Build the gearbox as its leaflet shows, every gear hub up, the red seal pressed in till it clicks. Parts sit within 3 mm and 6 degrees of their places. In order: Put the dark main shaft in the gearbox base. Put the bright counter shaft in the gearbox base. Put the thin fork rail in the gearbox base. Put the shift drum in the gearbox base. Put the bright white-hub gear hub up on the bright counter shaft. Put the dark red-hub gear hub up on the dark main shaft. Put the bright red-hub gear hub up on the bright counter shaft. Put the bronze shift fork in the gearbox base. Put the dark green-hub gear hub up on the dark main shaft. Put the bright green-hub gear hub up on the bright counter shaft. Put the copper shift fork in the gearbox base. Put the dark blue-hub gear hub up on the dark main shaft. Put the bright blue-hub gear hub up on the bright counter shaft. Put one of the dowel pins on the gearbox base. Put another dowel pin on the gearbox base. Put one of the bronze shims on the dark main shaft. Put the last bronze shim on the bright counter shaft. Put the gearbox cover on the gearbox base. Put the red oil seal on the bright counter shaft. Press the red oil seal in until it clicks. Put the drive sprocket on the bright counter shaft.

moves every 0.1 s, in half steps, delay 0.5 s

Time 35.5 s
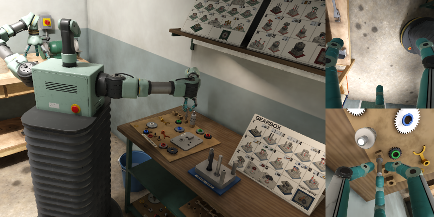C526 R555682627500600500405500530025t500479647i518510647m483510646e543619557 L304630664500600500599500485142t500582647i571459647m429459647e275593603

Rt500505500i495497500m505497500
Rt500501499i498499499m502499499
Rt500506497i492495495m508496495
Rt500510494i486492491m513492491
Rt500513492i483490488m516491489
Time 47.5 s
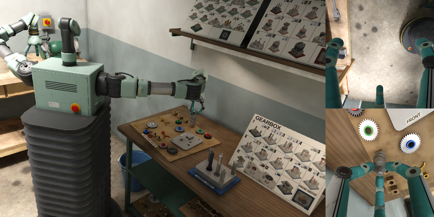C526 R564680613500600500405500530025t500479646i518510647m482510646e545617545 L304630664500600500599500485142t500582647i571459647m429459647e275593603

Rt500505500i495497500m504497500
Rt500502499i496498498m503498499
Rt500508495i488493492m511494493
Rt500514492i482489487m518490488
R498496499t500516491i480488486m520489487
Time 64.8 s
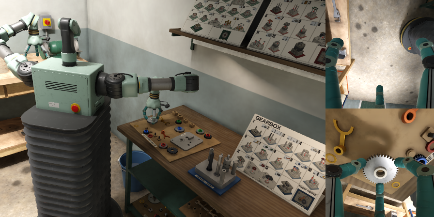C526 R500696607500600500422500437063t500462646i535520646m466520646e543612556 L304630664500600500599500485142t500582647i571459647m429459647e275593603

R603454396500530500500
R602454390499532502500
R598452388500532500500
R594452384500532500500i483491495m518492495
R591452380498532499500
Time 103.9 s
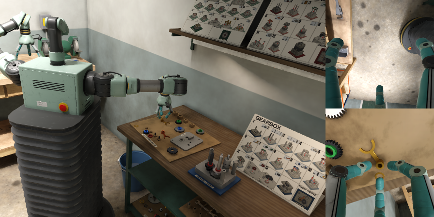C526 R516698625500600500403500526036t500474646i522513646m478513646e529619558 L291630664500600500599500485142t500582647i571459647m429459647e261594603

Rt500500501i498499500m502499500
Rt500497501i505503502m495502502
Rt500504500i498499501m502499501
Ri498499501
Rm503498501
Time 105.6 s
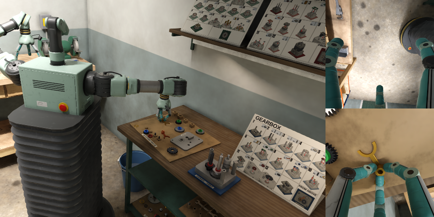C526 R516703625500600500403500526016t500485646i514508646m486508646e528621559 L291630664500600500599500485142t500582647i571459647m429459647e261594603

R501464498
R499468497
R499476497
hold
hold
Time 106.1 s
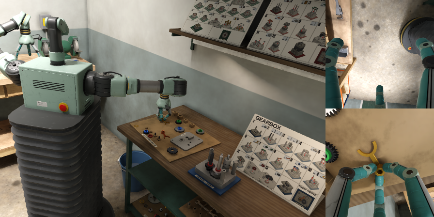C526 R516702625500600500403500526014t500485646i513507646m487507646e528620559 L291630664500600500599500485142t500582647i571459647m429459647e261594603

hold
Rm517493491
hold
R503490483500504500500
R509480457500510500500
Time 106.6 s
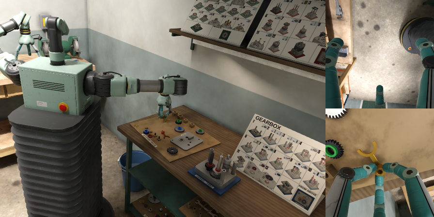C526 R516697625500600500403500526014t500485646i513507646m487507646e529618558 L291630663500600500599500485142t500582647i571459647m429459647e261594603

R522466423500518500500
R534458390500524500500
R544454370500530500500
R552454361499534502500
R557454360499534502500
R561456360499536502500
R567456363500534500500e478508360
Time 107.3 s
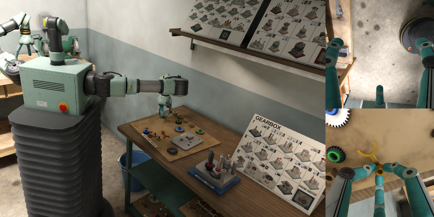C526 R517695620500600500404500529014t500485646i513507646m487507646e530618553 L291630664500600500599500485142t500582647i571459647m429459647e261594603

R571456363500534500500e474512366
R575456365500534500500
R576456366500536500500
R580456368498536499500m517494491
R581456369498536499500
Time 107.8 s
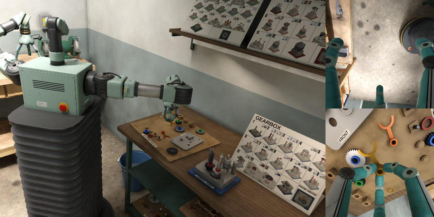C526 R527687595500600500413500549014t500485646i513507646m487507646e531617525 L291630663500600500599500485142t500582647i571459647m429459647e261594604

R584456373497534501500e463492420
R586456374500534500500e469488435
R587456375500534500500e471488446
R588456373500536500500
R588456373498536499500
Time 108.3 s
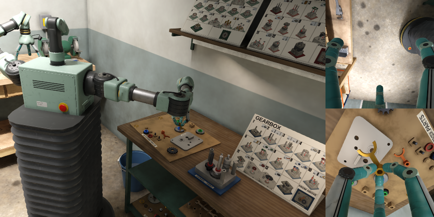C526 R541679570500600501426499567014t500485646i513507646m487507646e525618501 L291630663500600500599500485142t500582647i571459647m429459647e261594604

R587456372498536499500
R587456372498534499500
R587456372500534500500
R585458371500534500500e499474502
R583460370498536499500
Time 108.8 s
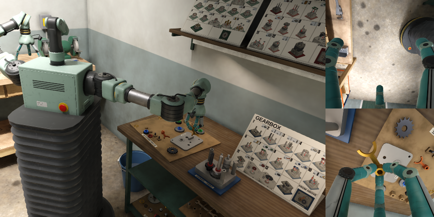C526 R558671546499600501443499582014t500485646i513507646m487507646e519616488 L291630663500600500599500485142t500582647i571459647m429459647e262594604

R574470381498532499500
R562486398498528499500
R544498426499520497500i483492490m517494491
R524502456
hold
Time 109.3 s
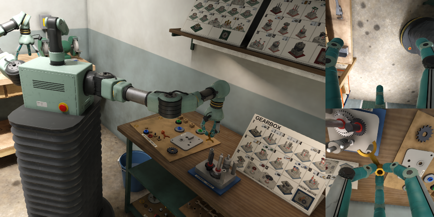C526 R574663522499600501463499593014t500485646i513507646m487507646e516610484 L292630663500600500599500485142t500582647i571459647m429459647e262594604

hold
hold
hold
hold
hold
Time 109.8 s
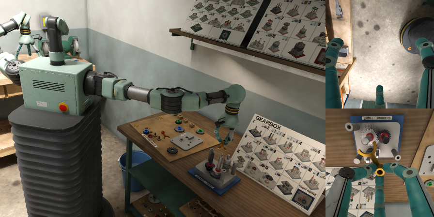C526 R586661504499600501480499598014t500485646i513508646m487507646e518608488 L292630663500600500599500485142t500582647i571459647m429459647e262593604

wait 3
R497510498
R496522500
R496532500
R497534498
R497534498
R497536498
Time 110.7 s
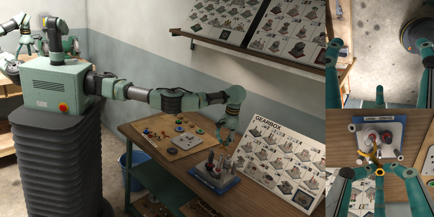C526 R586661504500600500481500598014t500485646i513508646m487507646e518608488 L292630663500600500599500485142t500582647i571459647m429459647e262593604

R497548498
R498560499500496500500e502542501 Le502498501
R498574499500494500500m518495491
R500580500500490500500
R500576500
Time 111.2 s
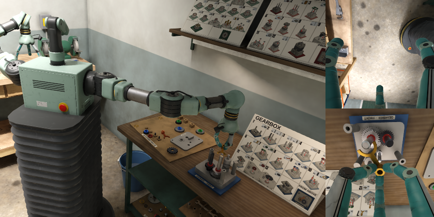C526 R586667504500600500481500598014t500485646i513508646m487507646e518611487 L292630663500600500599500485142t500582647i571459647m429459647e262593604

R500564500500494500500
R497542501500500500500
R498522499500504500500
R497508498501508498500
R497500498501510498500
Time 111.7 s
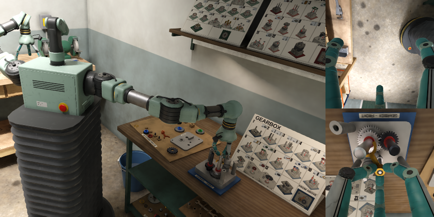C526 R586680504500600500478500597014t500485646i513508646m487508646e518618487 L292630663500600500599500485142t500582647i571459647m429459647e262593604

R497498498500510500500
R498498499500512500500
R498498499500512500500
R498498499500510500500
R498502499500502500500
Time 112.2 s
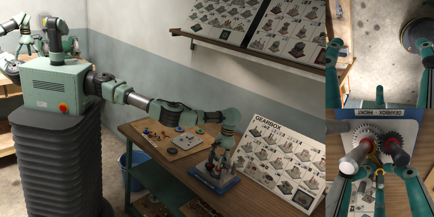C526 R586688504500600500478500598014t500485645i514508646m487508646e518623488 L292630663500600500599500485142t500582647i571459647m429459647e262593604

R497504498500492500500
R497504498
hold
hold
hold
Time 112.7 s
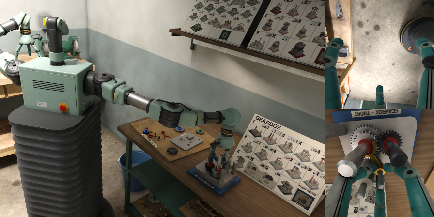C526 R586688504500600500485500599015t500485645i514508646m488508646e518623487 L292630663500600500599500485142t500582647i571459647m429459647e262593604

hold
R498498499500498500500t500505498i491496496m509497496
Rt500499500i499500500m501500500
Rt500498500i501501500m499501500
Rt500497500i502501500m498502500
R499494497t500497500i503502500m497502500
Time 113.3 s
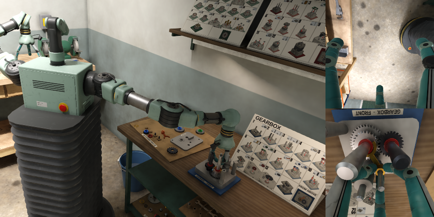C526 R586689504500600500481500598014t500485645i514508646m487508646e518624487 L292630663500600500599500485142t500582647i571459647m429459647e262593604

R499486497t500492500i507504499m492505499
R498462499t500485501i513508500m486508500
R498436499
R498412499e502456497
R498398499t500497500e501452498
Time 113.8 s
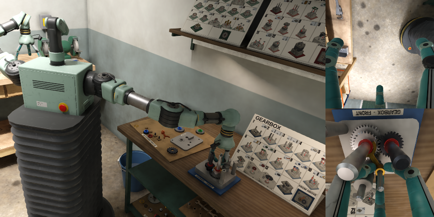C526 R586689504500600500480500598020t500482646i516509647m485509647e518624487 L292630663500600500599500485142t500582647i571459647m429459647e262593604

R496390502
R493392512t500499500m499500500
R483416541
R470448575502498501500
R459482606502496501500
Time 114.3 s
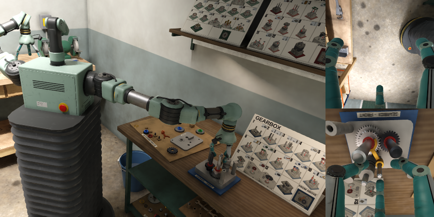C526 R586680504500600500481500598050t500467647i528517647m472517647e518619487 L292630663500600500599500485142t500582647i571459647m429459647e262593604

R453504623
R450520633500494500500e512528519
R448526636500494500500
R447530638500494500500
R447530638502494501500
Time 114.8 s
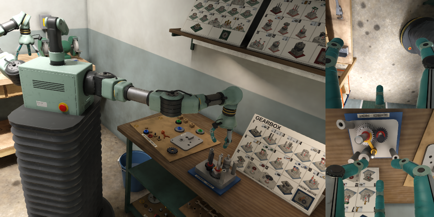C526 R584664510500600500480500598052t500466647i529517647m471517647e518610487 L292630663500600500599500485142t500582647i571459647m429459647e262593604

R447530638502494501500
R447530638502494501500e528518563
R447530638502494501500e528516570
R447532638500494500500e530514580
R447530638501494498500e528510586
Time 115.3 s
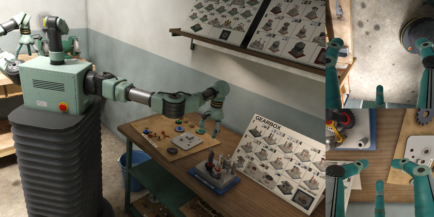C526 R575668536500600500477500597052t500466647i529517647m471517647e520614490 L292630664500600500599500485142t500582647i571459647m429459647e262593604

R447530638500494500500
R447530638
R447530638502494501500
R447532638
R448532636503494499500
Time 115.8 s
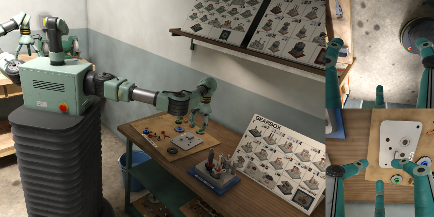C526 R565675562500600500473500596052t500466647i529517647m471517647e526617502 L292630663500600500599500485142t500582647i571459647m429459647e262593604

R448532636501494498500
R448532636501494498500
R448532632500494500500
R450534624502494501500
R457536605e487504609
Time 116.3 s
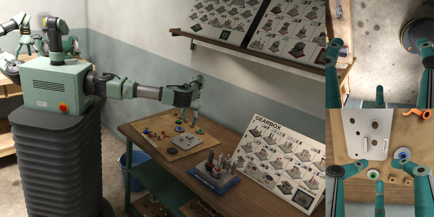C526 R556681589499600500469500595052t500466647i529517647m471517647e531617521 L292630664500600500599500485142t500582647i571459647m429459647e262593604

R466538582
R480528551
R489514526
hold
hold
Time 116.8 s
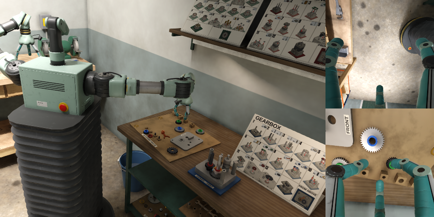C526 R547688614500600500466500594052t500466647i529517647m471517647e531616545 L291630664500600500599500485142t500582647i571459647m429459647e261593603

hold
hold
R498514499
R497532498
R497546498
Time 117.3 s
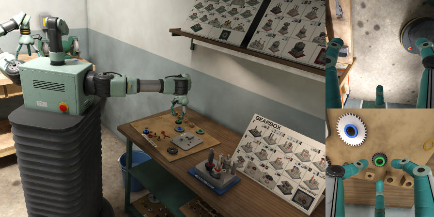C526 R543692623499600500465500594052t500466647i529517647m471517647e529617555 L291630664500600500599500485142t500582647i571459647m429459647e261593603

R498552496
R499548497501498498500
R498542499
R498528499
R498516499500500500500
hold
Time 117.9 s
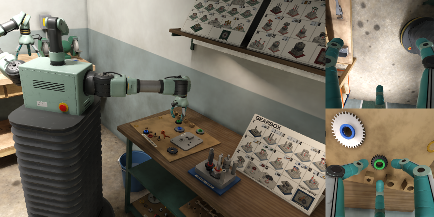C526 R543697623499600500465500594052t500466647i529517647m471517647e529619556 L291630664500600500599500485142t500582647i571459647m429459647e261593603

R499500497
hold
hold
Rt500505500i496497500m504497500
hold
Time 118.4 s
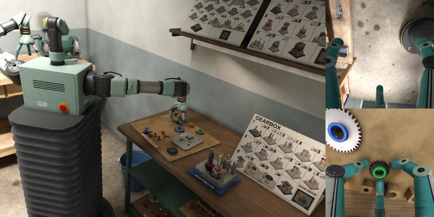C526 R543704623500600500465500594052t500466647i529517647m471517647e529622558 L291630664500600500599500485142t500582647i571459647m429459647e261593603

Rt500505500i496497500
Rt500505500i495498500m504498500
Rt500505500i495498500m504498500
Rt500505500i495498500m504498500
Rt500505500i496497500m504498500
Rt500501500i500499500m504498500
Rt500504498i496497498m504498498
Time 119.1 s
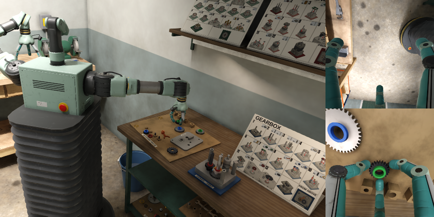C526 R543704623500600500465500594043t500471647i526514647m474515646e529622558 L291630663500600500599500485142t500582647i571459647m429459647e261593603

Rt500509496i490494495m510494495
Rt500514494i483491492m515491492
Ri483491492m515491493
R498496499t500513495m515491493
R498490499
R498478499
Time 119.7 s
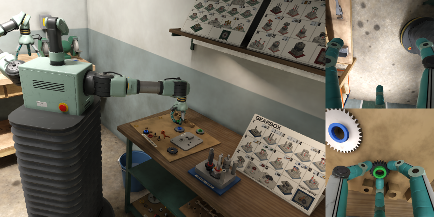C526 R543704623500600500465500594035t500474647i522513647m478513647e529622558 L291630663500600500599500485142t500582647i571459647m429459647e261593603

R499462497
R499446497
R499436497
R498442499
R498460499
hold
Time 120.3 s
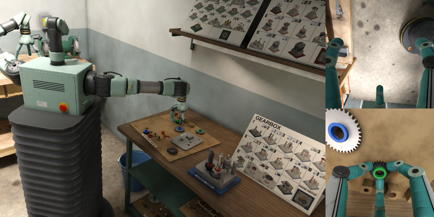C526 R543704623500600500465500594032t500476646i520512646m479512646e529621558 L291630664500600500599500485142t500582647i571459647m429459647e261593603

hold
hold
hold
R507488469
R514478436500502500500
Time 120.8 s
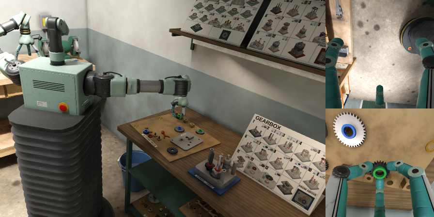C526 R543694623500600501465499593032t500476646i520512646m479512646e529618556 L291630663500600500599500485142t500582647i571459647m429459647e261593603

R525468399500504500500
R529460376500506500500
R534458360500506500500
R534456355500506500500
R533456353500506500500
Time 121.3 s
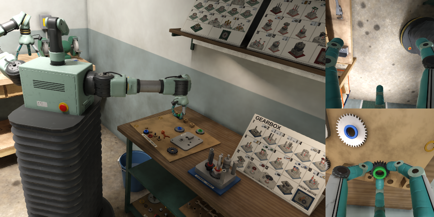C526 R543693622500600500465500594032t500476646i520512646m479512646e530618555 L291630664500600500599500485142t500582647i571459647m429459647e261593603

R533454353500506500500
R535454354498506499500
R535454354498506499500e472508382
R536454352498506499500e470508389
R534454351500506500500e464504391
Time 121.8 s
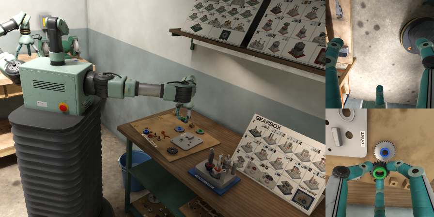C526 R549686598500600501468499595032t500476646i520512646m479512646e532617533 L291630663500600500599500485142t500582647i571459647m429459647e261593603

R534456351499506502500e463498402
R534456351499506502500e460492407
R535456354498506499500
R533454353498506499500
R533454353498506499500
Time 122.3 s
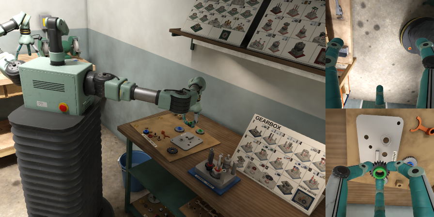C526 R556678570501600500472500596032t500476646i520512646m479512646e528618508 L291630663500600500599500485142t500582647i571459647m429459647e261593604

R534454351500506500500
R534454351500506500500e458470441
R535454354500506500500e460470449
R535458358498506499500e466470459
R532462363498506499500e469472466
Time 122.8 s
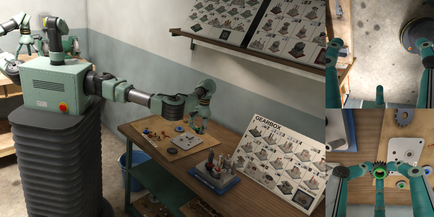C526 R563670543500600500475500597032t500476646i520512646m479512646e520616489 L292630663500600500599500485142t500582647i571459647m429459647e262593604

R527476379e477478475
R521488401500504500500
R513496434
hold
hold
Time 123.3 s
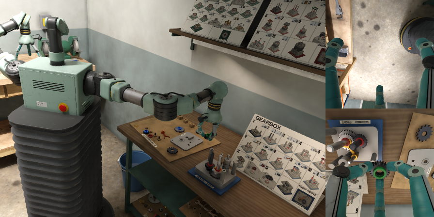C526 R570663515500600500479500598032t500476646i520512646m479512646e512610478 L292630663500600500599500485142t500582647i571459647m429459647e262593604

hold
hold
hold
R499512497
R499528497
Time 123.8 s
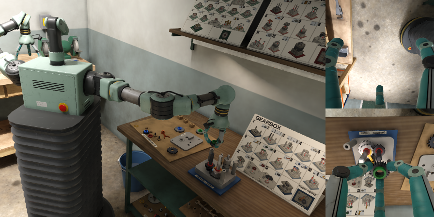C526 R573661500500600500481500598032t500476646i520512646m479512646e509608474 L292630663500600500599500485142t500582647i571459647m429459647e262593604

R499542497
R498546496
R497544498
R497538498
R497534498
R498532499
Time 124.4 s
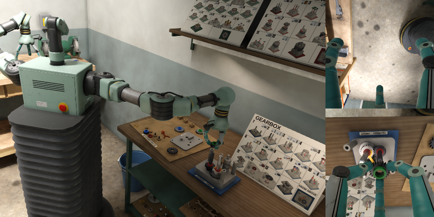C526 R574662500500600500481500598032t500476646i520512646m479512646e509608474 L292630663500600500599500485142t500582647i571459647m429459647e262593604

R498540499i485490493m515490493
R498548499
R498560499e499546502
R498566499e501546503
R498562499e498546503
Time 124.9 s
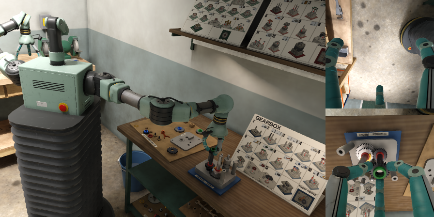C526 R573672499500600500481500598032t500476646i520512646m479512646e508613474 L292630663500600500599500485142t500582647i571459647m429459647e262593604

R498552499e498536503
R498532499e501520503
hold
hold
hold
